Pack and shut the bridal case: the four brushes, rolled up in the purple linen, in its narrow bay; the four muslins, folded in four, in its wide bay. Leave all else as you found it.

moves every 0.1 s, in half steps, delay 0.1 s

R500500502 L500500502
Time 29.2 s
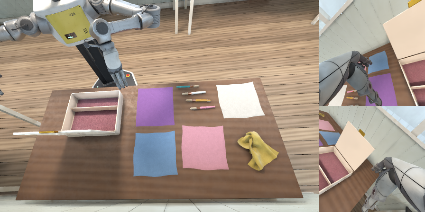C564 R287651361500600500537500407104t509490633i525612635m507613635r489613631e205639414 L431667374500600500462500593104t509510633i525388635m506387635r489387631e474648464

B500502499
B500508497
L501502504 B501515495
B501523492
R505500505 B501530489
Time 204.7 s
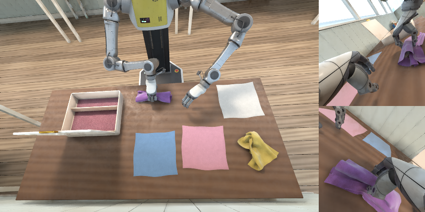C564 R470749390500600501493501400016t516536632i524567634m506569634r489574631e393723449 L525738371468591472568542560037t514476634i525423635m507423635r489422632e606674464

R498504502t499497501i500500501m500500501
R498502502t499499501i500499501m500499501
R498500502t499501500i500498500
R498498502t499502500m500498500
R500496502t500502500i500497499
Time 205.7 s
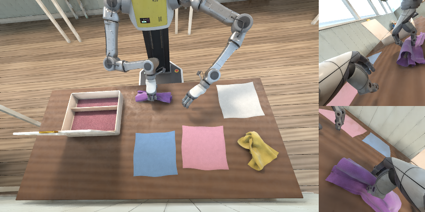C564 R469747390500600501493501400012t516537633i525563634m507566635r489572631e393723449 L524738370468591472568542560037t514476634i525423635m507423635r489422632e606673464

Rt500507498i499495499m500496499
Rt500508498i499495498m500496499r500498500
R498500502t500507498
Rt500508498i500495498m500496499r500498500
Rt500508497i499495498r500498500
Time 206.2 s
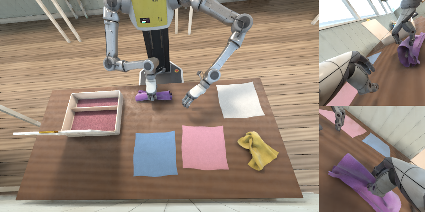C564 R469747390500600501493501400003t517542631i524559633m507563634r489570631e393723449 L525738370468591472568542560037t514476634i525423635m507423635r489422632e606673464

Rt500509497i499494498m500496499
Rt500511496i499493498m499496499r500498499
Rt500512496i499492498r500497499
Rt500512496m500496499
R498500502t500512495i499492497m500496498r500499500
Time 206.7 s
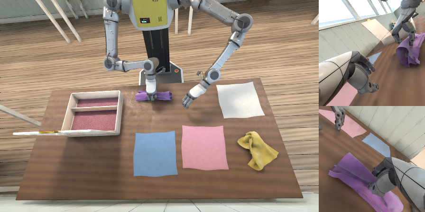C564 R469747390500600501493501400000t518543632i524559634m506561634r489568630e393723449 L524738370468591472568542560037t514476634i525423635m507423635r489422632e606673464

Rt501513495i499491497m500495498r500499500
Rt501513495
Rt501513496
Rt501514495
Rt501514495i498491497r500498500
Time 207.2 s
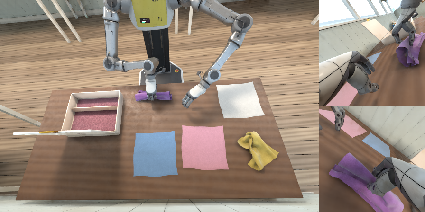C564 R469747390500600501493501400000t518543632i524558634m506560634r489568631e393723449 L524738370468591472568542560037t514476634i525423635m507423635r489422632e606673464

Rt500510497i499492498m500496499r500499500
Rt500508497i499493498
Rt500508497r500499500
Rt500510497i499493497m500496499
Rt500510497
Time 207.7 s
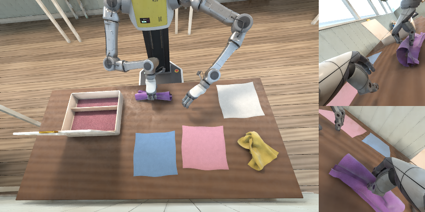C564 R469747390500600501493501400000t517543633i525558635m507559635r489567631e393723449 L524738370468591472568542560037t514476634i525423635m507423635r489422632e606673464

Rt500510497
Rt500510496i499493497r500498500
Rt500510496
Rt500510496
Rt500510497r500498499
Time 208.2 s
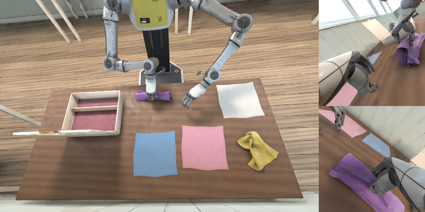C564 R469747390500600501493501400000t517543633i525558634m507559635r489566631e393723449 L524738370468591472568542560037t514476634i525423635m507423635r489422632e606673464

Rt500510497i498493498r500498499
Rt500510497
Rt500510496
Rt501511496i499492497
Rt501511496
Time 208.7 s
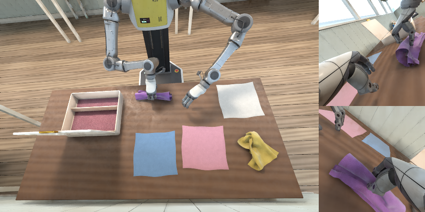C564 R469747390500600501493501400000t517542633i525558635m507558635r489565631e393723449 L524738370468591472568542560037t514476634i525423635m507423635r489422632e606673464

Rt501511496
Rt501511496
Rt501511496
Rt501511496
Rt501511496
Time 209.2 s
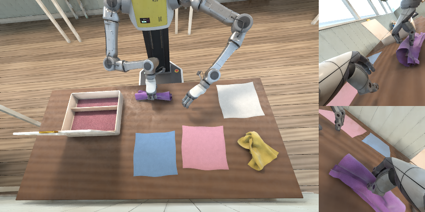C564 R469747390500600501493501400000t517542633i525557635m507558635r489565631e393723449 L524738370468591472568542560037t514476634i525423635m507423635r489422632e606673464

Rt501511496
Rt501511496
Rt501511496
Rt501511496
Rt501511496
Rt501511496
Rt501511496
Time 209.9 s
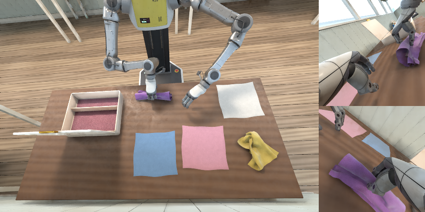C564 R469747390500600501493501400000t517542633i525557635m507558635r489565631e393723449 L524738370468591472568542560037t514476634i525423635m507423635r489422632e606673464

Rt501511496
Rt501511496
Rt501511496
Rt501511496
Rt501511496
